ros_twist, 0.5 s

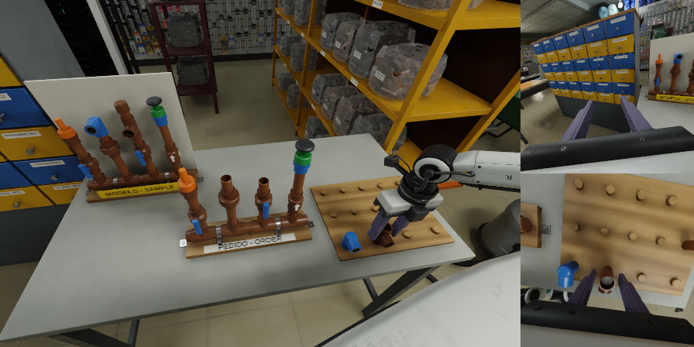R 301 -474 52, 0 1 -100, -25 -97 -1, 53. L 415 485 244, 96 21 -20, 21 -98 0, 62. Base. Head -24 45. Camera 144 -33 606, 65 -29 -71, -41 -91 0

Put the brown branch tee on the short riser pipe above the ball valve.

right_twist: {linear: {x: -0.001, y: 0.000, z: 0.002}, angular: {x: 0.00, y: 0.00, z: 0.00}}
right_gripper: {position: 0.000}
left_twist: {linear: {x: 0.000, y: 0.000, z: 0.000}, angular: {x: 0.00, y: 0.00, z: 0.00}}
left_gripper: {position: 0.062}
cmd_vel: {linear: {x: 0.000, y: 0.000}, angular: {z: 0.000}}
head: {pan: 0.00, tilt: 0.00}
